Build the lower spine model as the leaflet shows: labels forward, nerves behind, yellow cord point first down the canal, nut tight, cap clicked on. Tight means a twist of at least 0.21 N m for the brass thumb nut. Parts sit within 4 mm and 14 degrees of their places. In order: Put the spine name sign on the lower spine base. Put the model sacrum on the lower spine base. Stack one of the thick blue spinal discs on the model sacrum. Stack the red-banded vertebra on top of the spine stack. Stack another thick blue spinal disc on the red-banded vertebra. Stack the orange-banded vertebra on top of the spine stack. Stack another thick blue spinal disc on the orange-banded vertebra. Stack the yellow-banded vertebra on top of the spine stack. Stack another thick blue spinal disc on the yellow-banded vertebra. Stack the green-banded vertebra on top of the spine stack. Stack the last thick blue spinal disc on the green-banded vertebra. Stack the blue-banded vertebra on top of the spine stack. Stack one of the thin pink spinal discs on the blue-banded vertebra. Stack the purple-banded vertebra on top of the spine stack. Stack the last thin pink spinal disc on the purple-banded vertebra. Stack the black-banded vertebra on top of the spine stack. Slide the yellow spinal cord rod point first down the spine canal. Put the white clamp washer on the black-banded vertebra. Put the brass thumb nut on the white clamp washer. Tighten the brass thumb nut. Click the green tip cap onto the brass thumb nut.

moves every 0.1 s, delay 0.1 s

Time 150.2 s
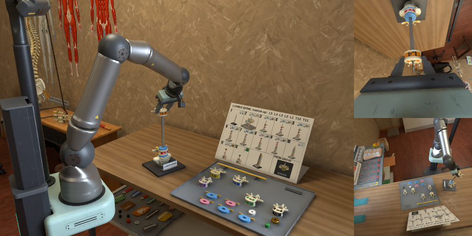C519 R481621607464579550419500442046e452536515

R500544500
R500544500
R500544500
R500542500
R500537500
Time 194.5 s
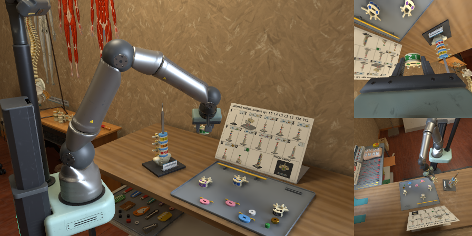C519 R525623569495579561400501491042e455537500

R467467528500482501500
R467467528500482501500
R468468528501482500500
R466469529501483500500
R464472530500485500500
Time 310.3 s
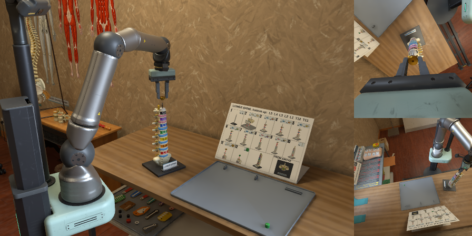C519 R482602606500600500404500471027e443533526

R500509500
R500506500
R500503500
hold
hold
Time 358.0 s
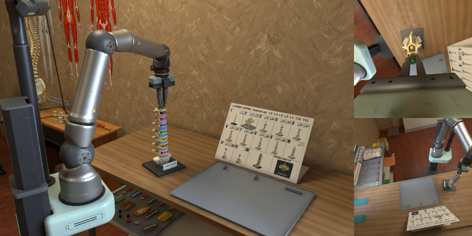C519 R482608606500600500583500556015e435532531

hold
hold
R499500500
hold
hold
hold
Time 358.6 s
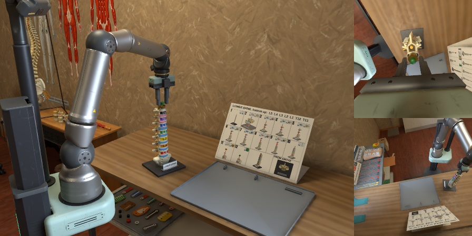C519 R482608606500600500583500556032e434532531

R500494500
R500487499
R499477498
R496469495
R488468485
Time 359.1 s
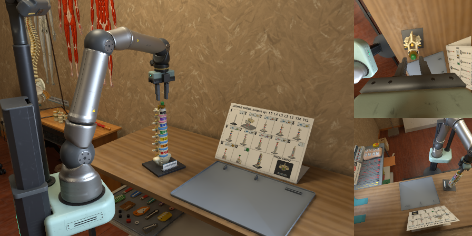C519 R482601606500600500583500556032e433532530

R481471475
R479476471
R480482473
R485488479
R490492487
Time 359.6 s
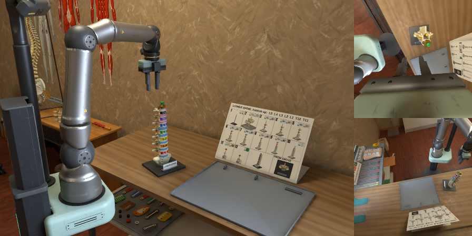C519 R471587592500600501583499556032e419527517

R496497495
hold
R500500500
hold
hold
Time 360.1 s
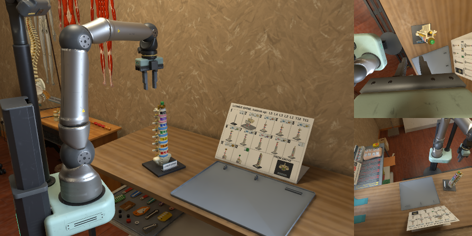C519 R470586590500600500583500556032e418527516

hold
hold
hold
hold
hold
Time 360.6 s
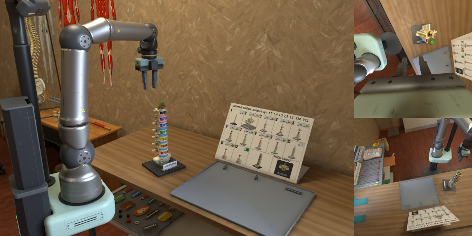C519 R470586590500600500583500556032e418527516

done
